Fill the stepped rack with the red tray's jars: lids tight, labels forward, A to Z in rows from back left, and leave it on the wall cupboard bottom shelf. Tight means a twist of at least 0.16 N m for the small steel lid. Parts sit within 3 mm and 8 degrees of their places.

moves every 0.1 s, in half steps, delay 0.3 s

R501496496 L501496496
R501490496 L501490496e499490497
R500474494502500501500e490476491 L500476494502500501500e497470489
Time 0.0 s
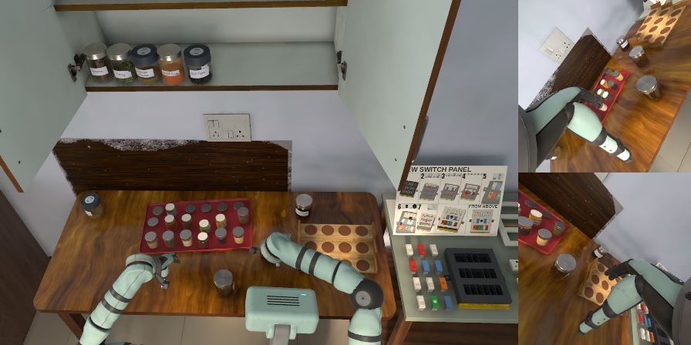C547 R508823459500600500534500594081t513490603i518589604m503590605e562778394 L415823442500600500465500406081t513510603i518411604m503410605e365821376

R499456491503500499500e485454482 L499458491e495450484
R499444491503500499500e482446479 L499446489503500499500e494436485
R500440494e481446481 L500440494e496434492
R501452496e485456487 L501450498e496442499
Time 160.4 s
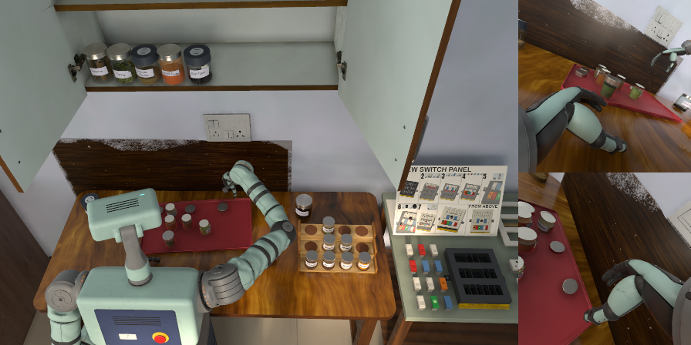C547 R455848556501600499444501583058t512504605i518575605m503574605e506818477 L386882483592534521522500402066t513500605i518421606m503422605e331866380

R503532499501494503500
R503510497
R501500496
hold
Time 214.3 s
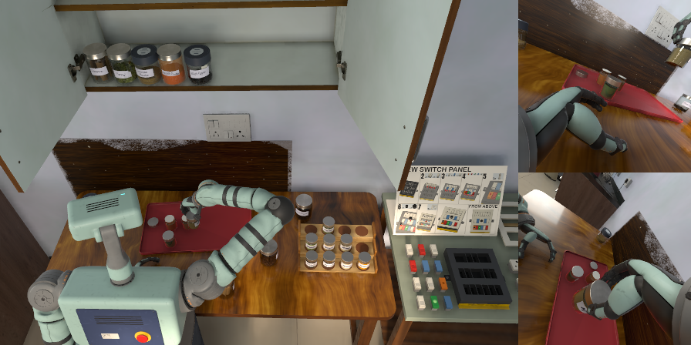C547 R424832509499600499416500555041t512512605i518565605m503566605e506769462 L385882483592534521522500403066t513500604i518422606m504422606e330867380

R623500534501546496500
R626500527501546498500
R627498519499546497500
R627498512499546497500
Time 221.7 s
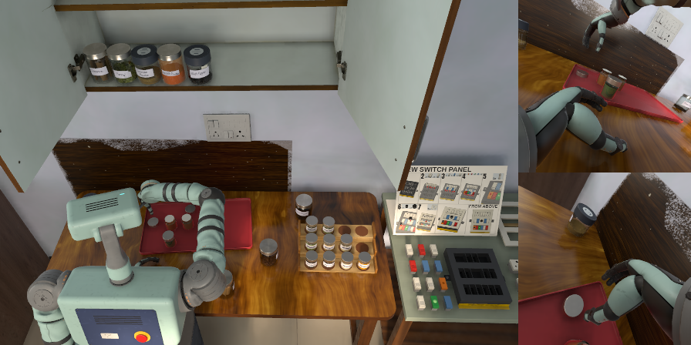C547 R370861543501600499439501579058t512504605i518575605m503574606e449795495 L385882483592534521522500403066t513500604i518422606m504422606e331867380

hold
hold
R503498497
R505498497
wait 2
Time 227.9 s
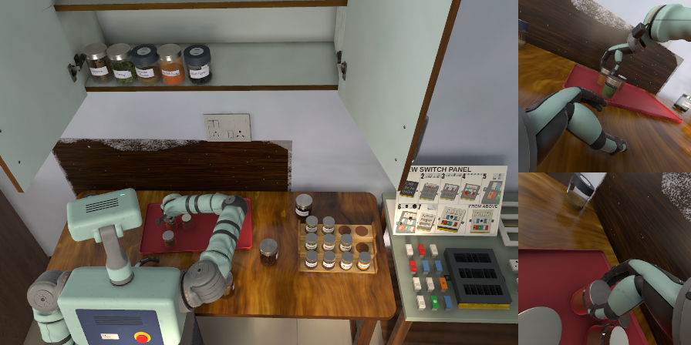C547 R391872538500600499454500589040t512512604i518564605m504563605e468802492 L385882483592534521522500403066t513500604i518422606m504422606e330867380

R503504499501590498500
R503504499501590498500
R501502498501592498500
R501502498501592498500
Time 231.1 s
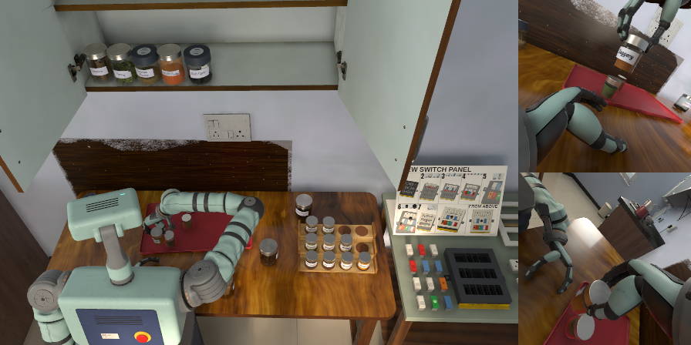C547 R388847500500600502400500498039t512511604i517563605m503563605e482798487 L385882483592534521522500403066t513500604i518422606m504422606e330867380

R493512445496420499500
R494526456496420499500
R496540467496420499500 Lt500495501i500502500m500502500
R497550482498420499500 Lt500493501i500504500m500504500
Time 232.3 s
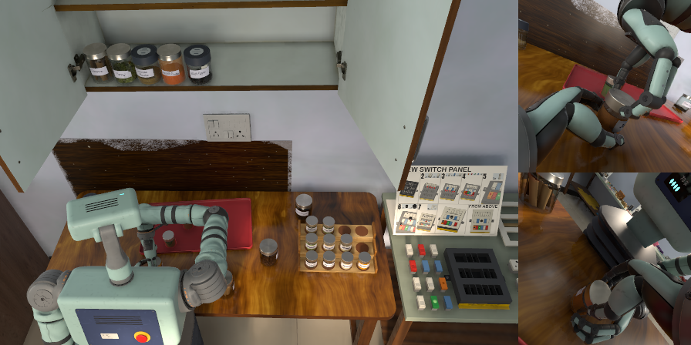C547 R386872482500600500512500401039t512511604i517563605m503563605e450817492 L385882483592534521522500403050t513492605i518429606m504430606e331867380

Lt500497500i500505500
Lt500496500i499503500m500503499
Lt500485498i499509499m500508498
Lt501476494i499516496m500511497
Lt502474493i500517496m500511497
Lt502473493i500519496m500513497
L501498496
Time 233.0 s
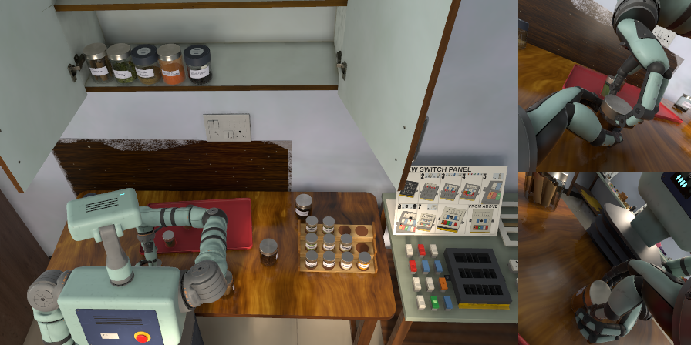C547 R386873482500600500514500401039t512511604i517563605m503563605e449818491 L385882483592534521522500403041t513488605i518435605m504434605e330867380

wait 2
R502498501500522500500
R500498500500548500500
R501500498502566501500
R501500498502580501500
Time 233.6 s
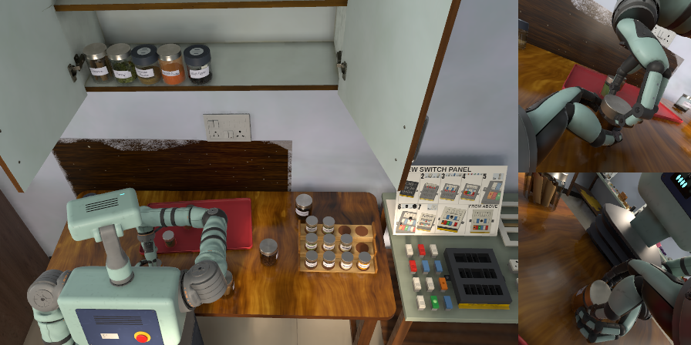C547 R386873482501600500511500401039t511512604i517563605m503563605e449818491 L385882483592534521522500403040t513487604i519435605m504434605e331867380

R500500500501588503500
R502500501501588503500
R502500501500588500500
R499500502500588500500
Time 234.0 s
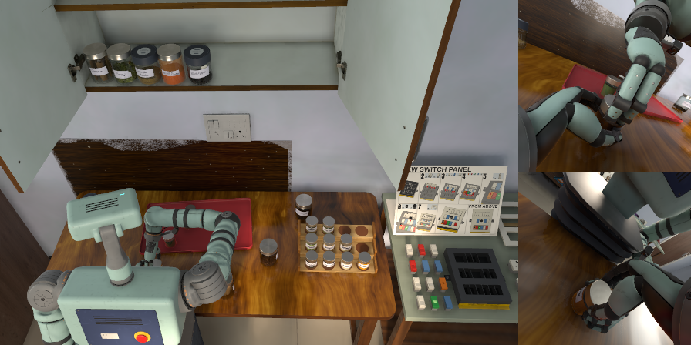C547 R386874482501600500466501406039t511512604i517564605m503563605e460822490 L385882483592534521522500403040t513487604i519435605m504434605e330867380

R499500502501590503500t505528493m501489497
R502500501501590503500e545512477
R502502501500588500500
R500502500500586500500e516534478
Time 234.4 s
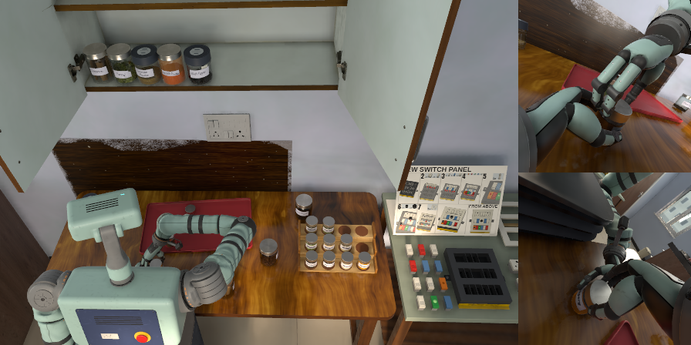C547 R385874482501600500411501455039t512512604i517564605m503563605e474824485 L385882483592534521522500402040t513487604i519435606m504434605e331867380

R501502498502588501500
R503502499502590501500
R500502500502590501500t501528493i499481495
R500502500502588501500 L498496499
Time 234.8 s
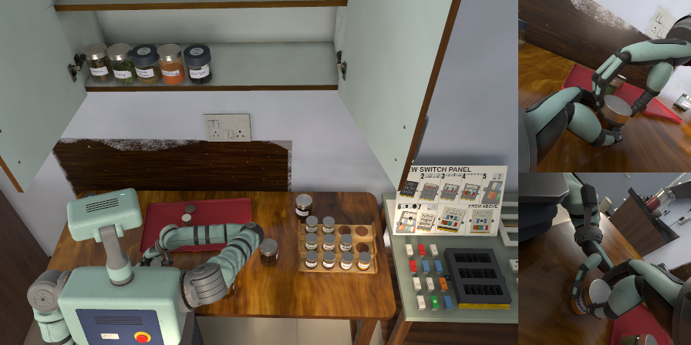C547 R385874483501600500402501520039t514512605i517564605m503563605e481828481 L386882483592534521522500402040t513487604i519435606m504434605e331867380

R502502501500588500500
R502502501501584498500
R500502500503552499500t507528493
R500500500503518499500
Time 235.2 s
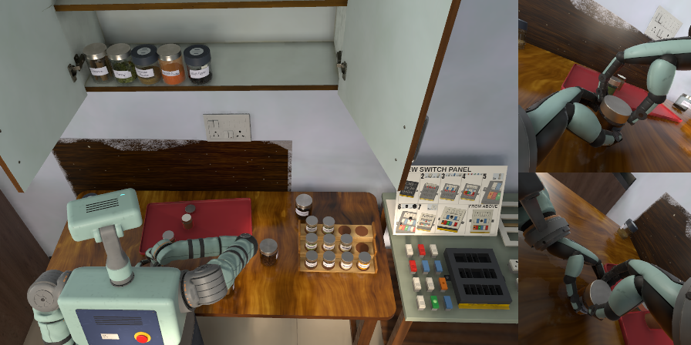C547 R385874483500600500430500571039t511512604i518564605m504563605e475839477 L386882483592534520522500402040t513487604i519435606m504434606e331867380

Rt512528493
hold
hold
Rt513529493i499483496e501472521
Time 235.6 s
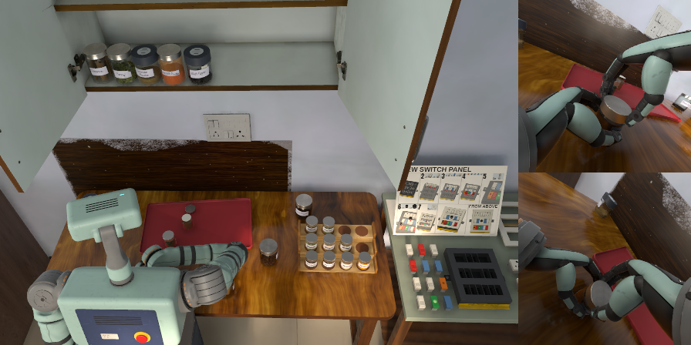C547 R385874483500600500462500592039t506512604i518563605m504564605e466847474 L386882483592534520521499402040t512487604i519435606m504434606e331867380

R503500499500504500500e502438545
Re498422552
Rt514529493i498482496e491418547
Re486418544 Lt504474493i498520495
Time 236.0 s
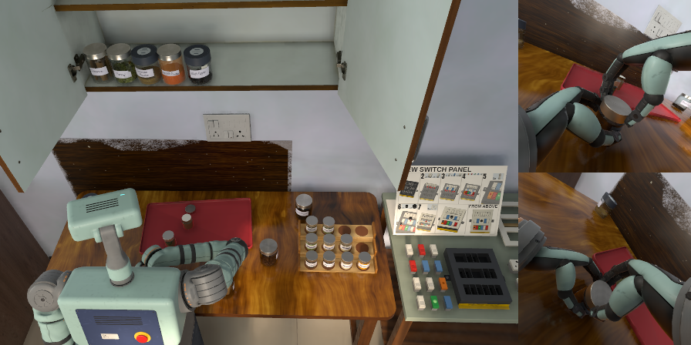C547 R385874483500600500462500592039t507512604i519563605m504564605e466845477 L386882483592534520521499402040t512487604i519435606m504433606e330867380

R502500501e485430533
Re491462516
Rt514529492
hold
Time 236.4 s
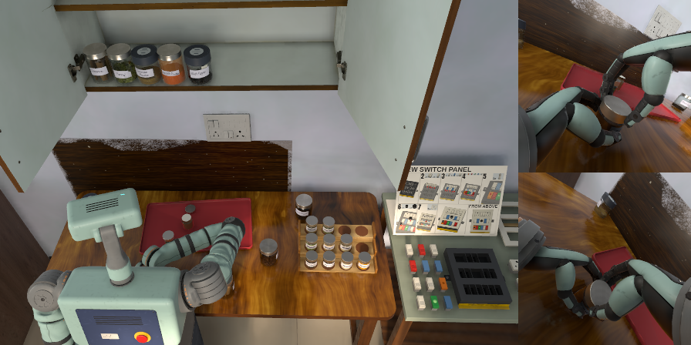C547 R385874483500600501462499593039t508512604i519563605m504564605e464827487 L386882483592534520521499402040t512487604i519435606m504434606e330867380

hold
Rt514525494i497484496m499491498 Lt502487498i499510498m500507498
R501498498t513522495i497486497m499492498 Lt500501500i500500501m500501500
Rt511520496i497487497m499493498 Li500499500m500499500
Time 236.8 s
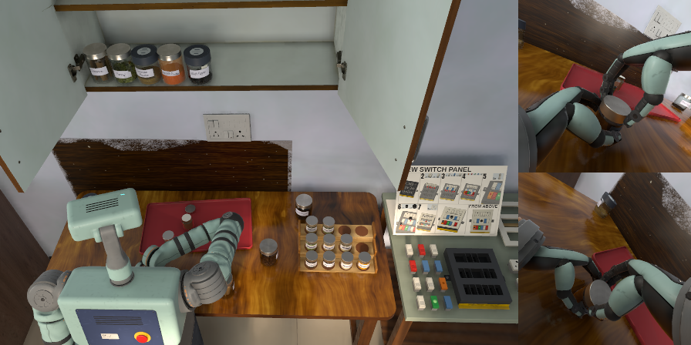C547 R385874483500600500462500593039t510512604i519563605m504563605e463822489 L386882483592534520521500402040t512487604i518435606m504434606e330867380

R501496498t503518497i499488498m500495499 Lt500502500i500497500m500498500
R501482498t497516498i500489498m501497499 Lt500502500i500497500m500497500
R501462498500502500500t495515498 Lt500502500i500497500m500497500
R501434498500506500500t495514498m501498499 L501498498t500508500i500492499m500493499
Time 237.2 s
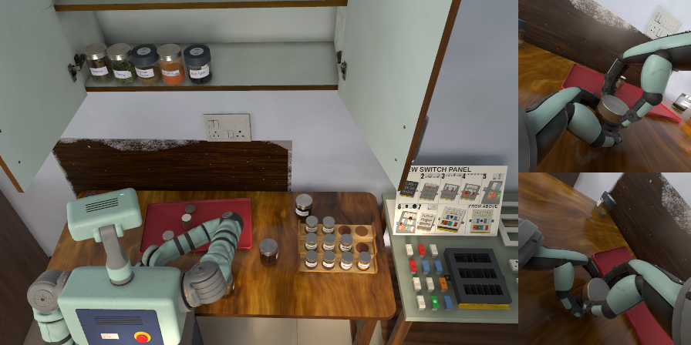C547 R385874483500600500463500593038t522512604i516564605m502561605e463822489 L385882483592534520522500402043t512489604i518434606m504433606e330867380

R499406497500508500500t496514498i500489498 Lt501511500i500489499m500490499
R499384497501510498500 Lt501509500m500492499
R502374501501514498500t498513498i500490498 Li500496500
R518376510500514500500 Lt500501500
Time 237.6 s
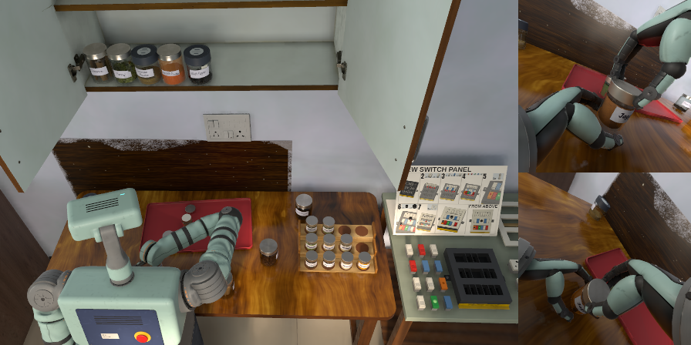C547 R386866483500600500465500594040t518511604i517564605m503562605e462817491 L385882483592534521522500403050t512492604i518430606m504429606e331867380

R539392521500514500500
R573434541500514500500
R601472559500514500500e619514464
R613492567498514499500
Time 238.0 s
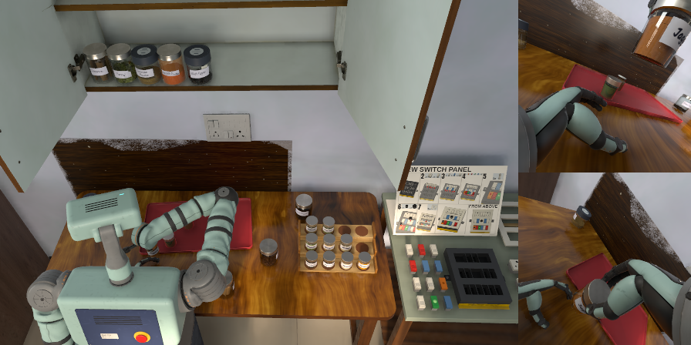C547 R388838485500600500475499597040t515511604i517564605m503563605e461792494 L385882483592534521522500403067t513500604i518421605m504421605e331867380

R612498569501514498500t499513498
R611498566501514498500
R610496564501514498500
R611496558503516499500
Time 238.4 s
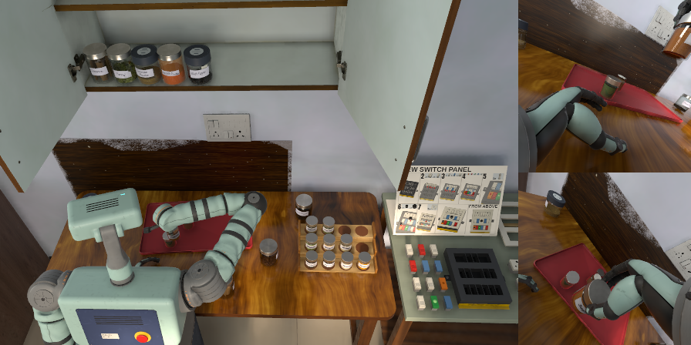C547 R410832498499600499485501599040t514511604i517564605m503563605e485790486 L386882483592534521522500403066t513500604i518422605m504421605e331867380

R616496551503516499500
R621498542501514498500
R623498534501514498500
R623496530501514498500
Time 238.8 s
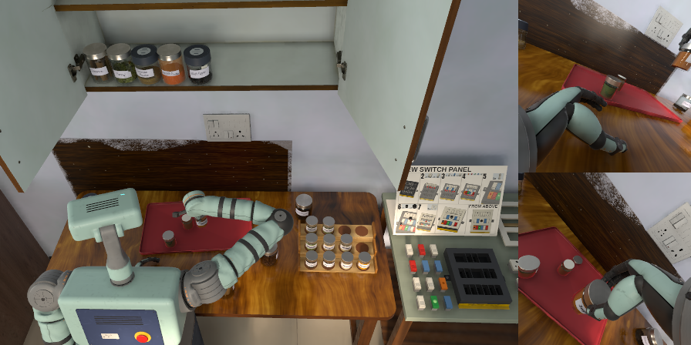C547 R435832512500600500496500600040t513511604i517564605m503563605e506794470 L385882483592534521522500403066t513500604i518422605m504421605e331867380

R623496530500514500500t499514499
R623496528502514501500
R623496524503514499500
R625494512501514498500
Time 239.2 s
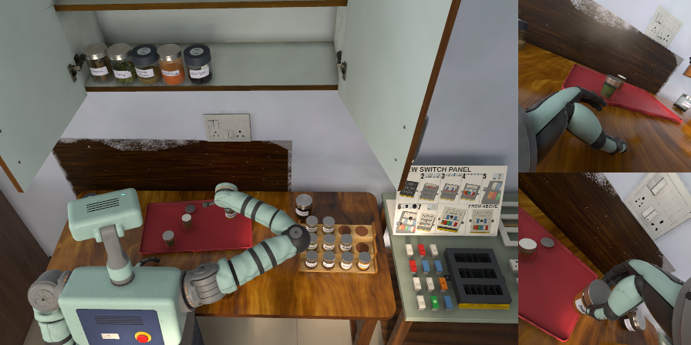C547 R460832520500600500506500600040t513511604i517564605m503563605e518791451 L386882483592534521522500403066t513500604i518422605m504421605e331867380

R626494502501514498500
R627496491501516498500
R626496487501516498500
R625496486501514498500
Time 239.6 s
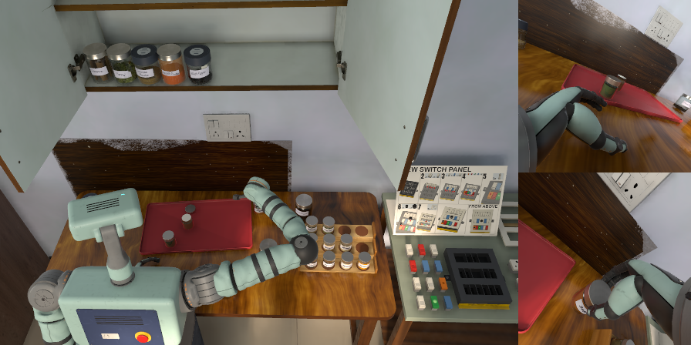C547 R492832525499600500517500598040t512511605i517564605m503563605e522786437 L386882483592534521522500403066t513500604i518422605m504421605e331867380

R625496484501514498500
R625494480500514500500
R623494473500514500500
R619496464501514498500
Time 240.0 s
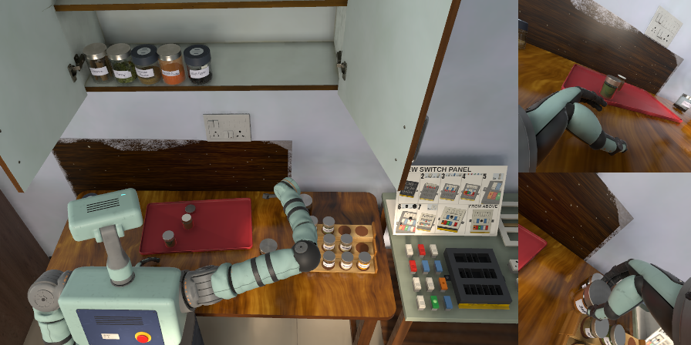C547 R520832523500600500528500596040t512511605i517564605m503563605e523780428 L386882483592534521522500403066t513500604i518422605m504421605e331867380

R619496453501514498500
R616496448501514498500
R617494446499516497500
R616496448499516497500
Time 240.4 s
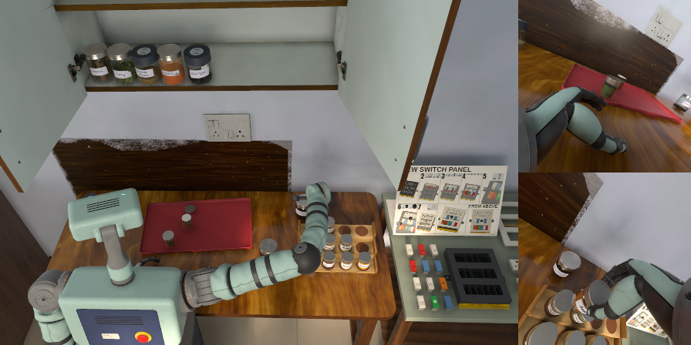C547 R548832516499600500538500593040t512511605i517564605m503563605e522777424 L386882483592534521522500403066t513500604i518422605m504421605e331867380

R614502449501514498500
R599524457501512498500
R576546466499512497500
R542556480498510499500t502514498
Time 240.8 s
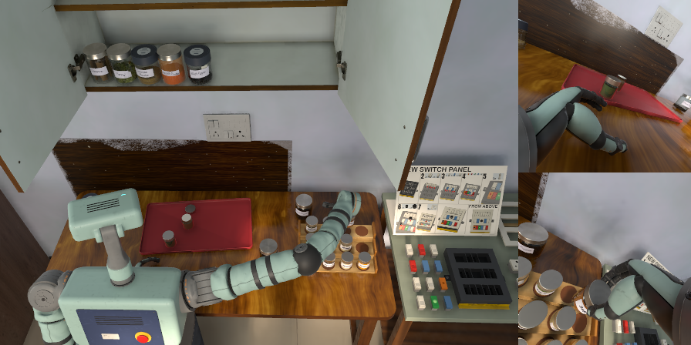C547 R575832505500600500548500588040t511511605i517564605m503563605e523778424 L386882483592534521522500403066t513500604i518422605m504421605e331867380

R511552493
R496528499501502498500
hold
R494496498
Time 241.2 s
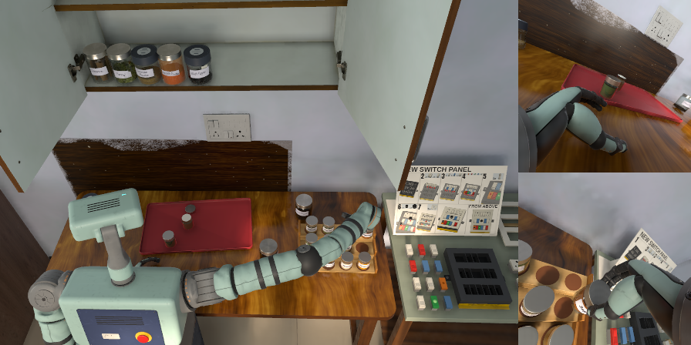C547 R589841499499600500554500584040t512511605i517564605m503563605e524789430 L386882483592534521522500403066t513500604i518422605m504421605e331867380

hold
hold
hold
R496494499
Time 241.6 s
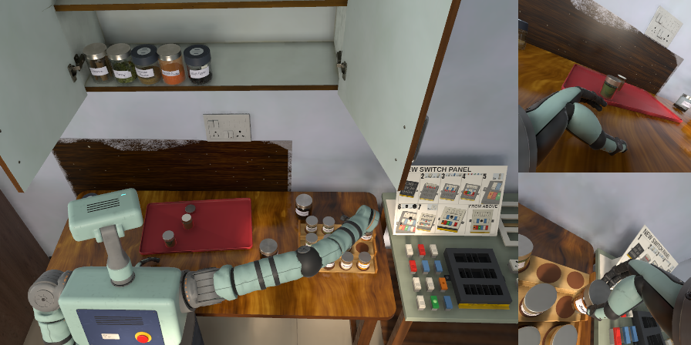C547 R589845499500600500555500583040t512511605i517564605m503563605e524790430 L386882482592534521522500403066t513500604i518422605m504421605e330867380

R494494498 L496498499
R494494498
hold
hold
R498514499500492500500
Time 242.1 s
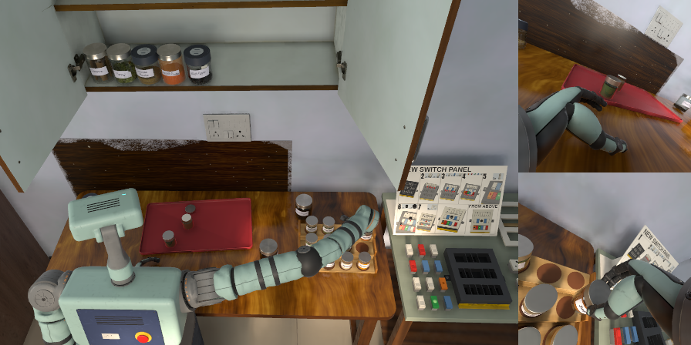C547 R589845499500600500555500583040t512511605i517564605m503563605e524790430 L386882483592534521522500403066t513500604i518422605m504421605e330867380

R500534500500484500500
R501550503500478500500
R501560503500476500500
R498554499500484500500
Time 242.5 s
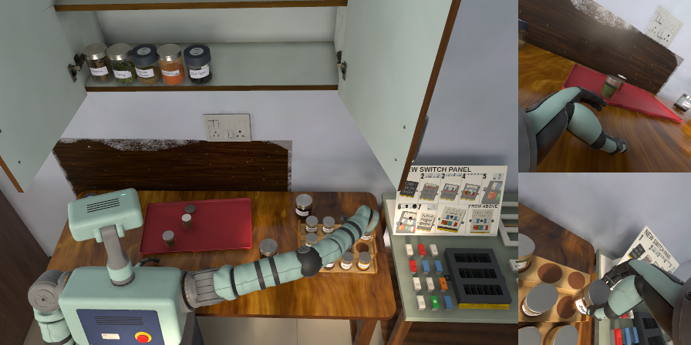C547 R589847500500600500553500585040t512511605i517564605m503563605e525791430 L385882483592534521522500403066t513500604i518422605m504421605e330867380

R497538497499492497500t501510499i499493499m501497500
R497524497t500503500i500498500m500499500
R495516496t500499500i500501500m500501500
R494508498t500499500i500501500m500501500
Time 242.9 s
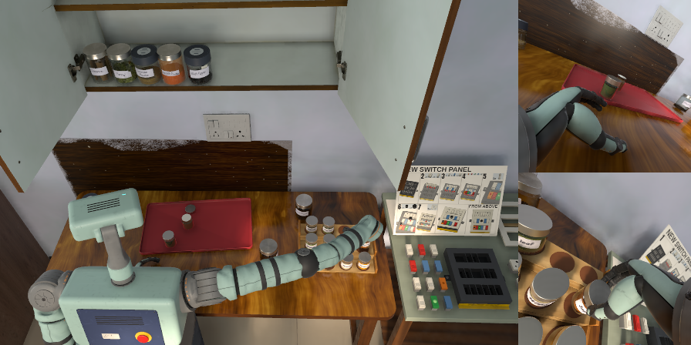C547 R590860500499600500539500592040t512511605i517564605m503563605e524804437 L385882483592534521522500403066t513500604i518422605m504421605e330867380

Rt500498500i500502500m500502500
R499496497t500498500i500502500m500503500
Rt500495500i500506500m500507500
Rt500494500i500508500m500509500
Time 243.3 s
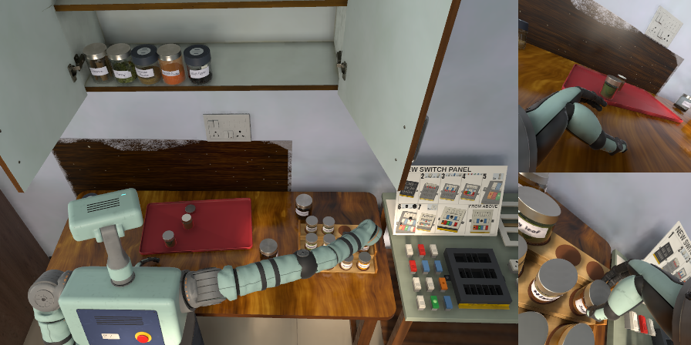C547 R589865500500600500538500592044t512509605i517566605m503564606e523807438 L385882483592534521522500403066t513500604i518422605m504421605e330867380

Rt501497500
hold
hold
R496470499
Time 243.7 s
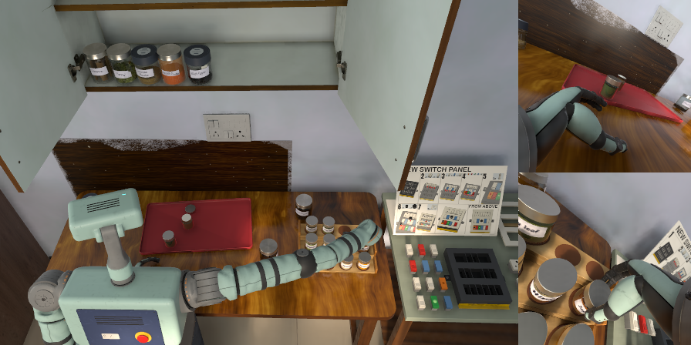C547 R590865500500600500538500592054t512505605i517571605m503571606e523807439 L385882483592534521522500403066t513500604i518422605m504421605e330867380

R492442499
R470418501502500501500
R441412506502496501500
R404438510500486500500
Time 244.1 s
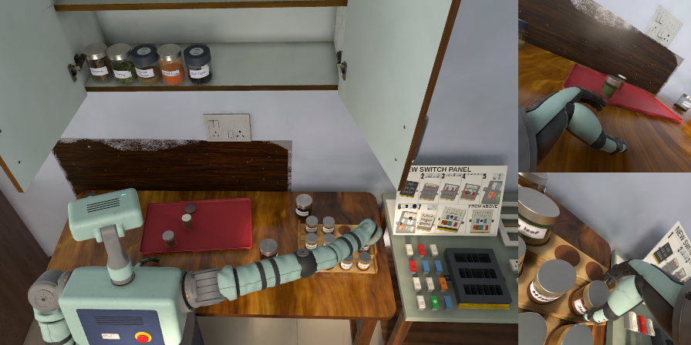C547 R590863500500600499538500592058t513504605i517574605m503575606e523806438 L385882483592534521522500403066t513500604i518422605m504421605e330867380

R374474517499474502500
R365494521501460504500
R365498521501450503500
R363498518499448502500
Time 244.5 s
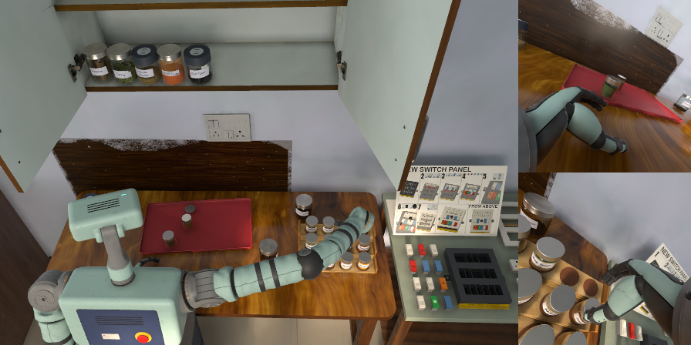C547 R581848502501600500536500593058t513504605i517574605m503575606e525787426 L385882483592534521522500403066t513500604i518422605m504421605e330867380

R364496516499446504500
R364496516501446504500
R362496516501446503500
R363496514499446502500
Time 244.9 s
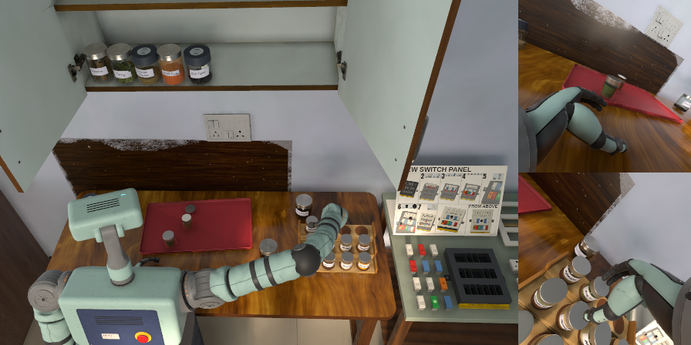C547 R548847507501600500501500600058t513504605i517574605m503575606e522775422 L385882483592534521522500403066t513500604i518422605m504421605e330867380

R363496514499446502500
R363496514501446503500
R363496514501446503500
R363494512499446502500
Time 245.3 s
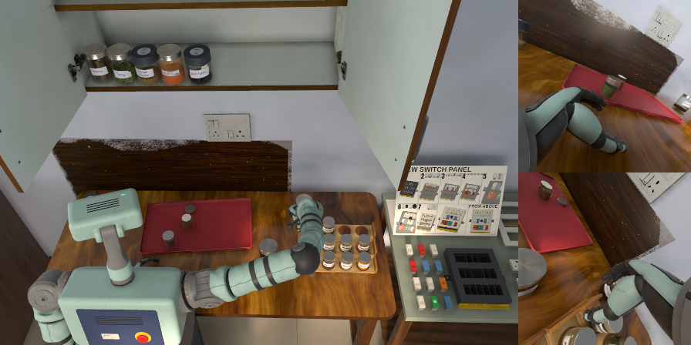C547 R522847509501600500466501594058t513504605i517574605m503575606e522775423 L385882483592534521522500403066t513500604i518422605m504421605e330867380

R364494510499446502500
R364496510501446503500
R363496507501448503500
R363496505499448502500
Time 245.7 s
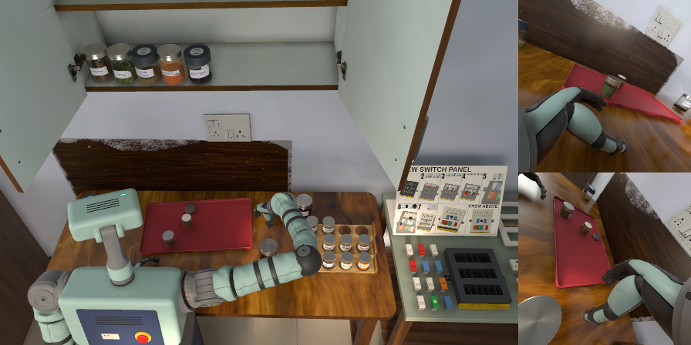C547 R488847513501600499427501569058t513504605i517574605m503575606e524789430 L385882483592534521522500403066t513500604i518422605m504421605e331867380

R363496505500448500500
R364496504502448501500
R365496502501448503500
R365496500499448502500
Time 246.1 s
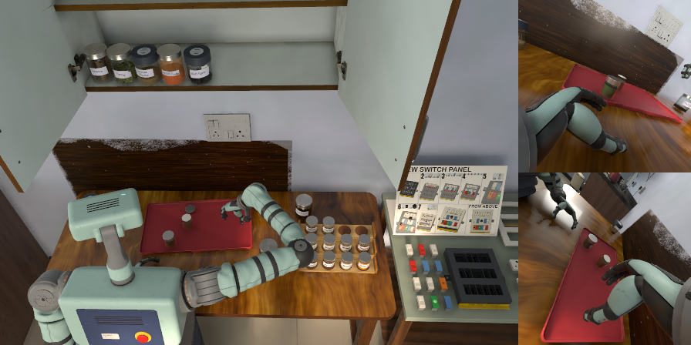C547 R458847515500600499406501534058t513504605i517574605m503575606e520805448 L385882483592534521522500403066t513500604i518422605m504421605e331867380

R365496500500448500500
R363496499502448501500
R368500499501448503500
R385526498501452503500
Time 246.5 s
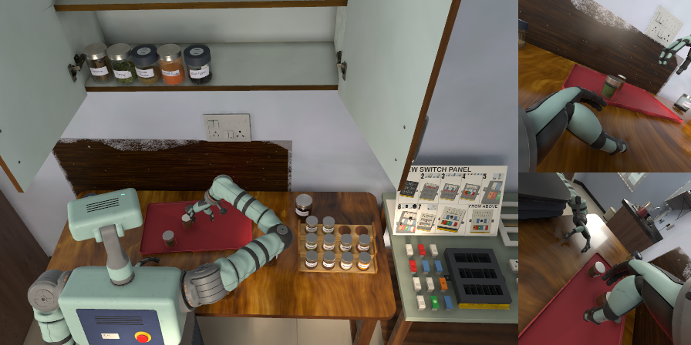C547 R428847516500600499400500494058t513504605i517574605m503575606e503813471 L385882483592534521522500403066t513500604i518422605m504421605e331867380

R408552497502456501500
R448558498502468501500
R484554499502480501500
R501532498
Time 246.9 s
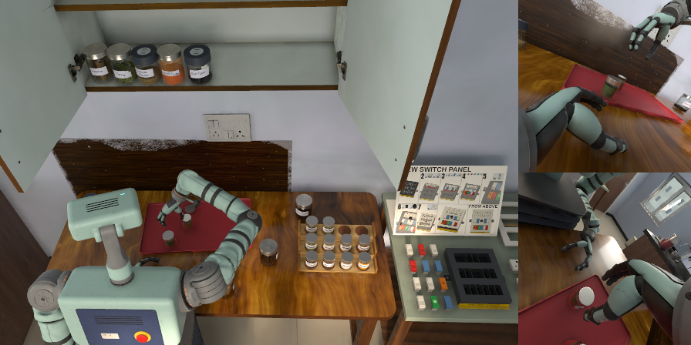C547 R403848516500600499409500459058t513504605i517574605m503575606e477817487 L385882483592534521522500403066t513500604i518422605m504421605e331867380

hold
R503498499500500500500
hold
hold
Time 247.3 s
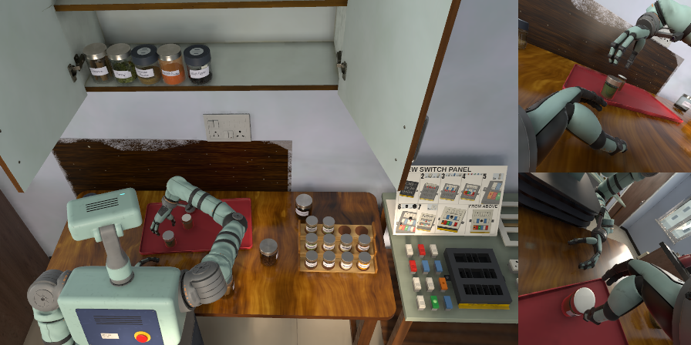C547 R393861516501600500420500440058t513504605i517574605m503575606e467822488 L385882483592534521522500403066t513500604i518422605m504421605e330867380

hold
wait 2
R503498497
hold
hold
